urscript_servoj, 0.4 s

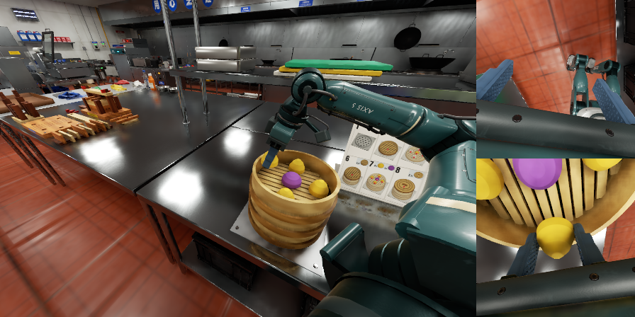R joints 110 82 -89 121 -80 90 10, 387 -333 1019, 23 14 -96, -50 86 0, 48. L joints -4 136 19 85 136 -103 10, 372 402 1208, 0 0 -100, 0 -100 0, 110. Torso joints 337. Base. Head -32 34. Camera 105 -47 1283, 70 -44 -56, -53 -85 0
servoj([1.9119, 1.4368, -1.5562, 2.1104, -1.3888, 1.5768, 0.1717]) # right
rq_move(144) # right
servoj([-0.0696, 2.3670, 0.3337, 1.4895, 2.3672, -1.7928, 0.1819]) # left
rq_move(0) # left
set_torso([0.337])
set_base([0.000, 0.000, 0.0000])
set_head([-0.5576, 0.5942])

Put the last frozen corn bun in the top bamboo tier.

servoj([1.8105, 1.4669, -1.6074, 2.1482, -1.4841, 1.4542, 0.1665]) # right
rq_move(167) # right
